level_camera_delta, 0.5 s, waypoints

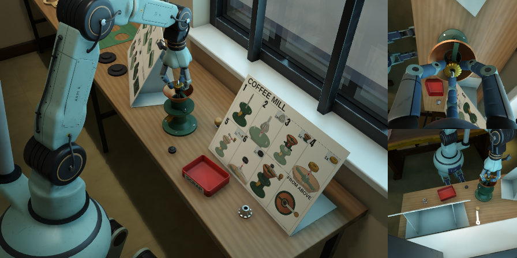R -58 801 1108, 0 100 0, 98 0 20, 30, tips 0 -23 146, 20 13 146, -20 11 146. Camera 988, 0 67 74, 100 1 0

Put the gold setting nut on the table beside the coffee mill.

R499499500500379501485t500515494i483486490m520490490
